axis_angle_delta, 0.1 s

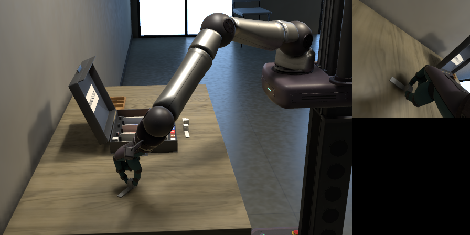R 606 362 23, -10 -14 -99, 83 -55 0, 5, tips 15 32 124, 16 60 125, 7 44 63, -10 41 57, -22 41 52. Base. Camera 529 1523 671, -4 -93 -37, -100 5 -1

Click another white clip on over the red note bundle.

position: 0.0 -0.1 0.7; rotation: -0.11 0.12 0.99 0.3; gripper: 0.0; thumb: 0.2 1.6 -0.6; index: 0.3 -1.6 -0.6; middle: 0.0 0.0 0.0; ring: -0.1 0.1 -0.1; little: 0.0 0.0 0.0
base: 0.0 0.0 0.0
